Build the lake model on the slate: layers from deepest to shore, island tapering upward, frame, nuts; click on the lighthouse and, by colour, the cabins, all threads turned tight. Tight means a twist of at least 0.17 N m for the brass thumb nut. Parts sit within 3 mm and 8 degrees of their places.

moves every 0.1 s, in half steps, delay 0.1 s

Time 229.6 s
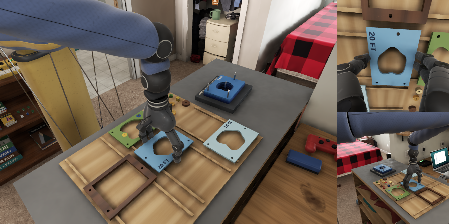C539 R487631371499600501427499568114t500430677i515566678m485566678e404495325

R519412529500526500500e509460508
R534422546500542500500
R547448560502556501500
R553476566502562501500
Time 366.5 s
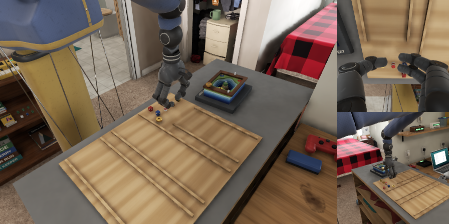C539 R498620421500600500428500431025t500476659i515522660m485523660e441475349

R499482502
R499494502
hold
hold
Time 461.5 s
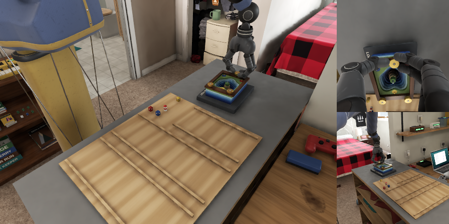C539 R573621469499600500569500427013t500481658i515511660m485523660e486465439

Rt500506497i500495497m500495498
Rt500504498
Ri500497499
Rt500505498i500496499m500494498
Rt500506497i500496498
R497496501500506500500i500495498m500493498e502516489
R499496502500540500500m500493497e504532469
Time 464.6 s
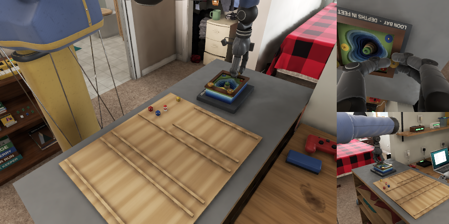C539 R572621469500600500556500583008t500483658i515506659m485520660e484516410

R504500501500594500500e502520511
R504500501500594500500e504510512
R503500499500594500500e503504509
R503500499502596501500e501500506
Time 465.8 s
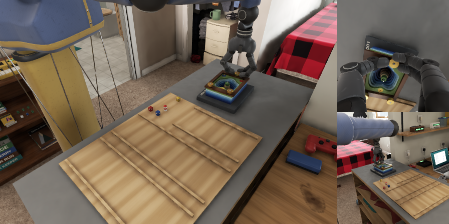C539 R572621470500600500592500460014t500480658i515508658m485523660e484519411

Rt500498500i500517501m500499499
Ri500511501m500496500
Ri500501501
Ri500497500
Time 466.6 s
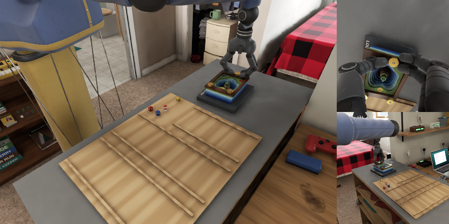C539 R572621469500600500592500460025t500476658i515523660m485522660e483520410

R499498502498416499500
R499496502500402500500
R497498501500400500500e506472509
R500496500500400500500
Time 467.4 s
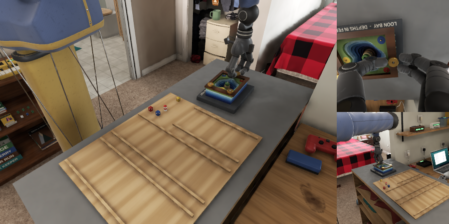C539 R572621469500600500566500575024t500476658i515523660m485522660e485507411

R501496503498400499500
R501494503498400499500i500499500
R501496503500398500500e506464523
R501496503500398500500
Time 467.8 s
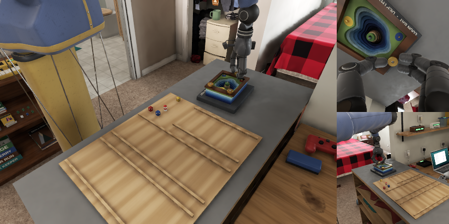C539 R573621469500600499495501600024t500476658i515523660m485522660e486499414

R501496503501396498500
R498500506500394500500
R499496504498394499500e504458531
R499496504499392497500
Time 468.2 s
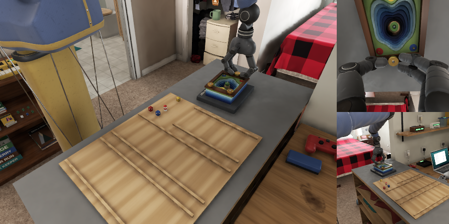C539 R573621469500600500425500566024t500476658i515523660m485522660e486490418

R499496504500390500500
R499496504500390500500
R499496504501390498500e503462540
R498498503499392497500
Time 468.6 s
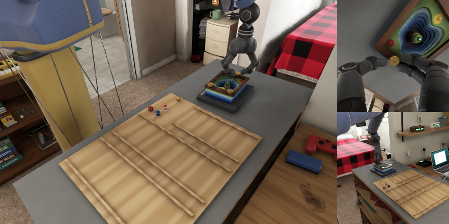C539 R573621469500600500401500489024t500476658i515523660m485522660e487480425

R497496505498392499500
R497496505500390500500
R498496503500396500500
R496498502501402498500
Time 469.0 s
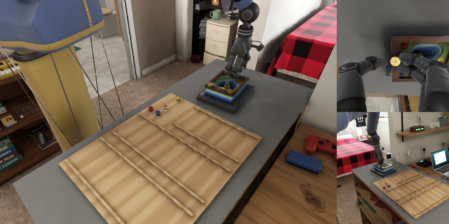C539 R573621469499600500450500413024t500476658i515523660m485522660e486468437

R496496502501404498500e501494517
R497496501498406499500e502508501
R497498501498406499500e503512499
R497498501500406500500e503510499
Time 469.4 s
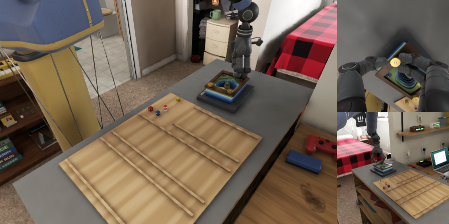C539 R573621470500600500512500401024t500476658i515523660m485522660e486466439

R497498501500410500500t500503500i500497500e503510499
R499498502500440500500t500504500i500495500
Rt500504500i500495500
Rt500503500i500495500
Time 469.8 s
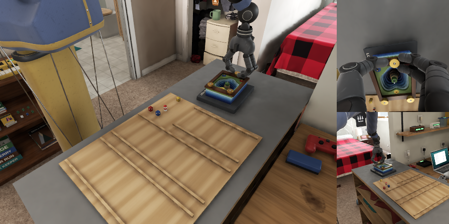C539 R573621469500600500568500427019t500479658i515519660m485522660e486465439

Rt500503500i500495500
Rt500503500i500495500
Rt500498500i500495500
Ri500495500
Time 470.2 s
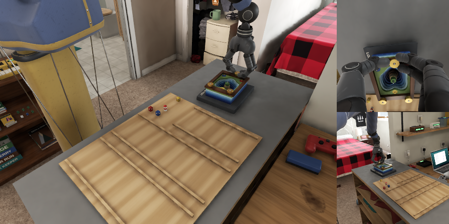C539 R573621469500600500568500427014t500482659i515514660m485523660e486465439

Rt500500499i500499499m500499499
Rt500505498i500498498m500496499
Ri500498498
R496496502m500497499
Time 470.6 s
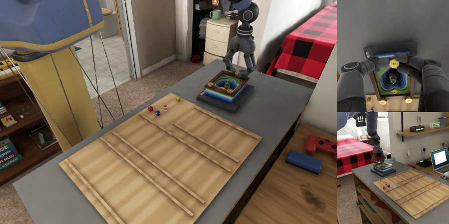C539 R573621469500600500568500427013t500482658i515512660m485521660e486465439

Ri500497498m500497498
Rt500504498i500496498m500496498
Rt500505498m500495498
R497498501500504500500t500507496i500494497m500494497e502516489
R499498502500538500500t500511493i500491495m500490495e506550451
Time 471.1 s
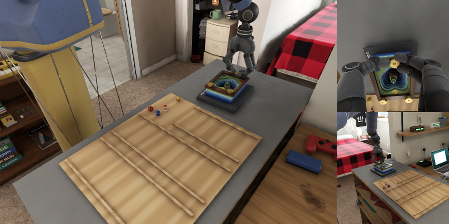C539 R572621470500600500567500426010t500484658i515511659m485521660e486466438

R500498500500580500500t500514491i500488493m500486493e507580423
R498498499500600500500
R497498498500604500500t500515492i500489495m500484493
R494498501499606502500t500515491
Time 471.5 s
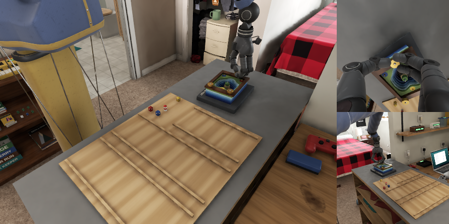C539 R573621470500600501506501400004t500485657i515502654m485521660e486478425

R496498499499606502500t500515491i500495499m500482492
R496500499500604500500t500515491
R494500498500604500500i500496499m500481491
R494500498499606502500
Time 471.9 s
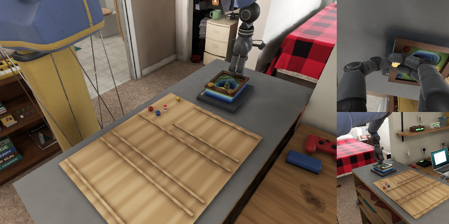C539 R574620470500600501441501419002t500486657i515500654m485521661e486486420

R493502500499606502500
R492502502500604500500
R491502503500604500500
R489502505501604503500
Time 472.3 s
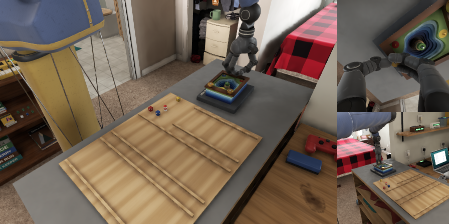C539 R574620468501600500401501486001t500486658i515499655m485521661e486496415

R491502506501604503500
R493502507499604502500t500516491m500481489
R495502508500602500500
R495502508500598500500e499538502
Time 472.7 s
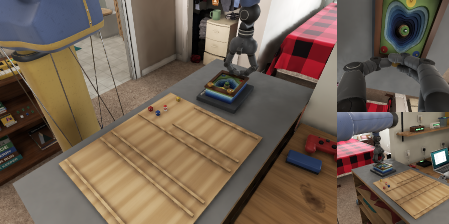C539 R573620468500600500420500560001t500486658i515499655m485521661e485505412

R497502508502598501500e501532506
R499502509502582501500e504512512
R502502508500560500500e506492516
R502502508500544500500e506476516
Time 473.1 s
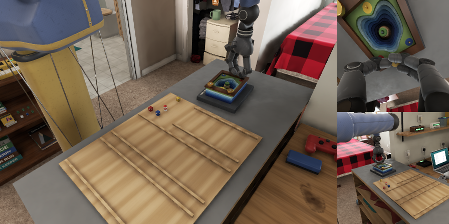C539 R572620468500600500473500596001t500487657i515499655m485521661e484509410

R502502508500542500500e505472518
R502502508500542500500e506468520
R502502508502540501500e507472519
R503502507502542501500
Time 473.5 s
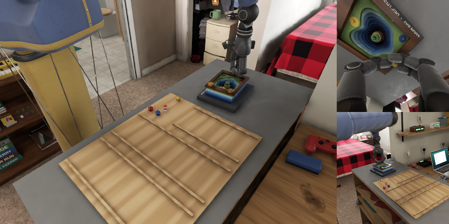C539 R572620468500600500507500600001t500487657i515499655m485521661e485500413

R503502507500542500500
R501502506501542498500t500514492m500480488e502500508
R501502506501542498500e502488508
R501502506500542500500t500515492i500496498m500478488
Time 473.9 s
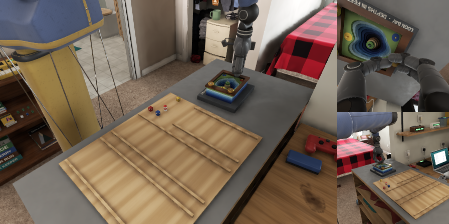C539 R572620468500600500537500593001t500487657i515499655m485521661e485499413

R502502504500542500500
R502502504500542500500e504504508
R501502503501542498500
R501502503500540500500e504508505
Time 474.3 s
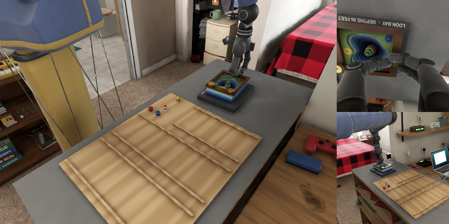C539 R572620469500600500561500580001t500487657i515499655m485521661e486499413

R501502503500542500500
R501502503501542498500e501514503
R502502501501542498500e499500504
R502502501500542500500e505496511
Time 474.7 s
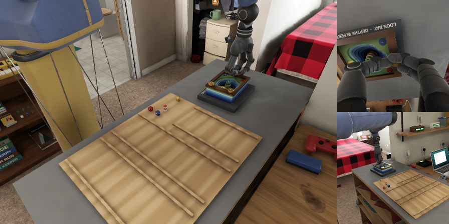C539 R572620469500600500582500558001t500487658i515499655m485521661e485500413

R499502502500540500500
R500504500500534500500
R500504500500524500500t500513493m500478487
R500504500500516500500t500512494i500498498m500479488e503508502
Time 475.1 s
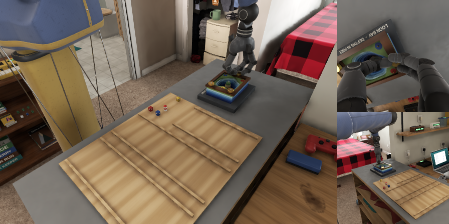C539 R572620469500600500594500534001t500487658i515499655m485521661e485500413

R500504500501514498500t500511495i500499499m500480489e501498503
R499504502500516500500t500508497i500501500m500482490
R497502501500516500500t500506498i500502501m500484491
R497504501500514500500t500504500i500503502m500486492e502500504
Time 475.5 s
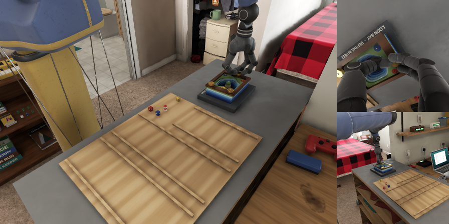C539 R572620469500600500597500523001t500487658i515500655m485521661e485500413

R498504499500514500500t500502500i500505503m500488494
R497502501498514499500t500501501i500506504m500490496
R497504501498514499500
R497504501500514500500
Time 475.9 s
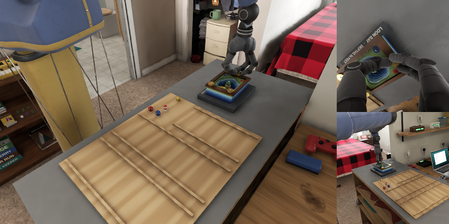C539 R572620469500600500599500515003t500486658i515501656m485522662e486499414

R497504501500516500500
R497504501500524500500i500504503
R497504501500534500500
R497504501500540500500e504502505
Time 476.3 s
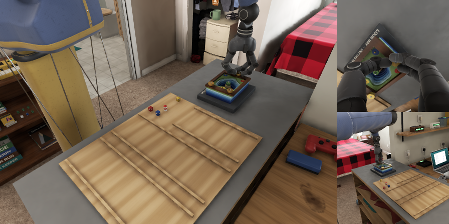C539 R572620469500600500600500496003t500486659i515501655m485522662e485502413

R497504501500542500500e503490509
R499504502498540499500t500503498m500493497
R499504502498540499500
R497504501500530500500
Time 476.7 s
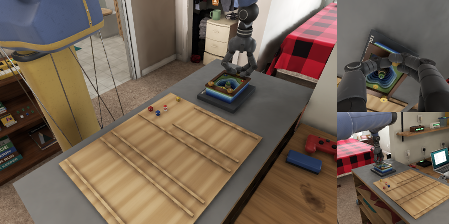C539 R572620469500600500595500470001t500487658i515500655m485521661e485500413

hold
hold
R499498502i500506505
R498498503500500500500
hold
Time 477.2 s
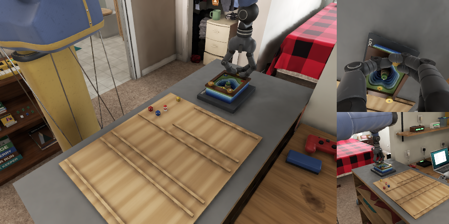C539 R572620469500600500592500461001t500487658i515500655m485521661e485501412

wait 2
R498498503
hold
Ri500505504m500493497
R499498502
Rt500501499i500506504
Rt500497500i500512505m500496498
Rt500491502i500515504m500500498
Rt500489502i500521505m500501498
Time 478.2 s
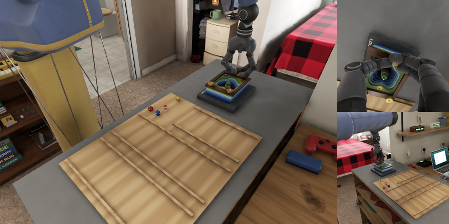C539 R572620469500600501592500461003t500486658i515501655m485522662e485501412

Rt500492500i500522505
Ri500525507
Ri500522506
Ri500517506m500498499
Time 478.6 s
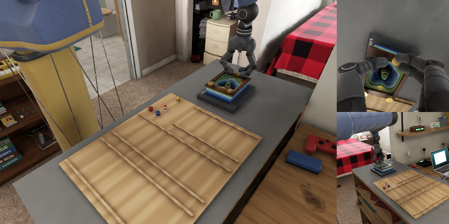C539 R572620469500600501592500461021t500476659i515517656m485524660e485501412

Ri500515506
hold
Ri500505503
Ri500492499
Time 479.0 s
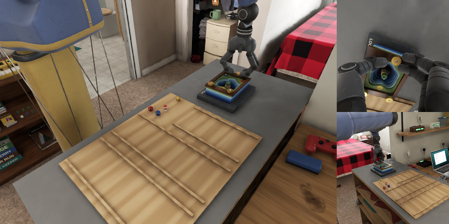C539 R572620469500600501592500461029t500476658i515533662m485522660e485501412

Ri500490498
Ri500492498
R498496503m500500501
R498496503
